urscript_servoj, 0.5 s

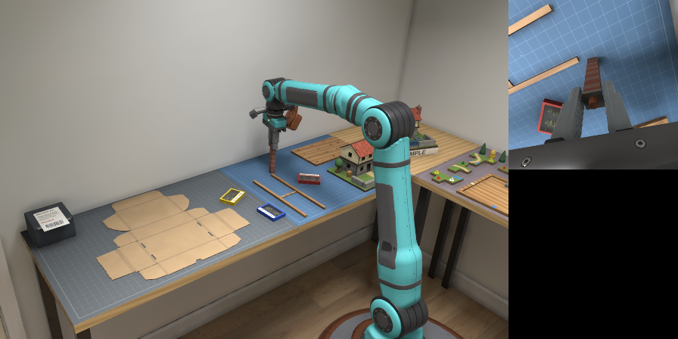R joints 5 11 90 0 79 98, 770 -58 125, 0 0 -100, 98 -21 0, 23. Base. Camera -553 1078 942, 69 -55 -47, -61 -79 3
servoj([0.0810, 0.1981, 1.5674, 0.0002, 1.3710, 1.7021])
rq_move(201)
set_base([0.000, 0.000, 0.0000])

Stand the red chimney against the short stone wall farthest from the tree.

servoj([0.0825, 0.1941, 1.5323, 0.0004, 1.4103, 1.7005])
rq_move(229)
set_base([0.000, 0.000, 0.0001])
